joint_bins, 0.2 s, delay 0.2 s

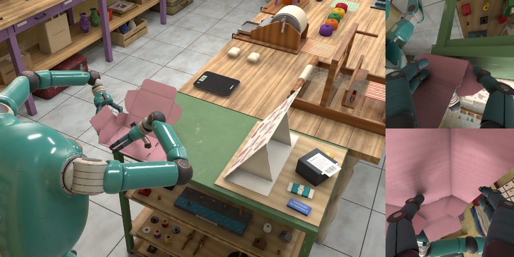R joints 71 46 -54 96 -75 66 51, 438 8 891, -22 67 -71, -97 -11 21, 108, tips 0 -60 147, 12 66 146, -12 64 146. L joints 82 56 -76 65 -34 78 -2, 516 139 898, -31 -75 -58, 95 -30 -12, 85, tips 0 54 145, 12 -48 147, -12 -48 147. Torso joints 453. Base. Camera -493 -967 2057, 65 42 -63, 56 -83 2

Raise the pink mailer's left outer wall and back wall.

128 128 128 128 128 128 128 255 128 126 127 128 128 128 128 128 128 128 128 128 128 128 128 128 133 128 127 128 128 128 128 128 128 128 128 128 128 128
